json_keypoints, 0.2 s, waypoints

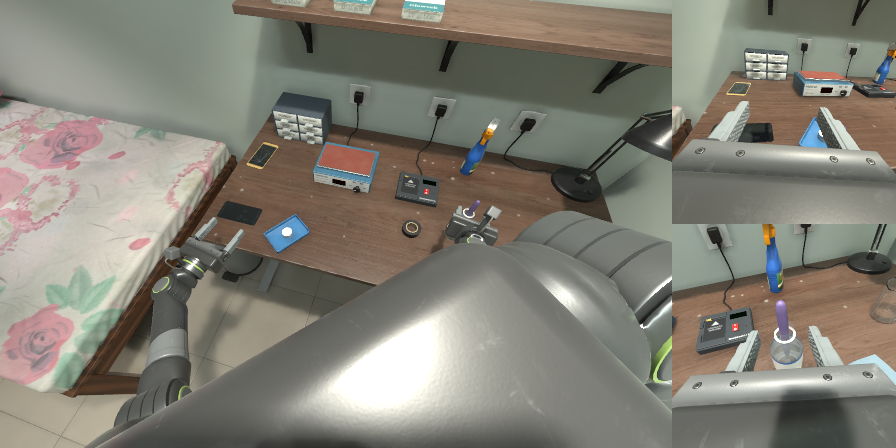R 287 -574 161, 49 -76 -42, -84 -54 0, 60. L 606 45 134, 58 -81 -5, -82 -58 0, 85. Camera 114 -36 776, 46 -26 -85, -49 -87 0
{"right": {"points": [228.2, -482.6, 211.5, 320.8, -552.3, 160.9, 253.7, -595.7, 161.1]}, "left": {"points": [536.9, 143.1, 139.9, 563.4, 14.9, 134.3, 649.1, 75.6, 134.2]}}

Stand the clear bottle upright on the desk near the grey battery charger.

{"right": {"points": [210.6, -454.6, 231.4, 303.3, -524.4, 181.0, 236.2, -567.9, 181.2]}, "left": {"points": [536.5, 143.3, 140.0, 563.2, 15.2, 134.4, 648.7, 76.0, 134.3]}}
